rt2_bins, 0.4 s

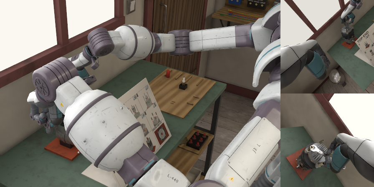R 822 42 279, 6 -18 -98, 98 18 3, 0, tips 24 45 134, 27 70 136, 9 56 79. L 679 474 400, 0 0 -100, -87 50 0, 0, tips 29 -55 100, 26 -61 154, 8 -55 93. Base. Camera 178 1207 1038, 25 -82 -51, -95 -31 3

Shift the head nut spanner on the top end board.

0 130 127 128 129 128 132 255 128 128 128 128 128 128 128 128 128 128 128 128 128 128 128 255 128 128 128 128 128 128 128 128 128 128 128 128
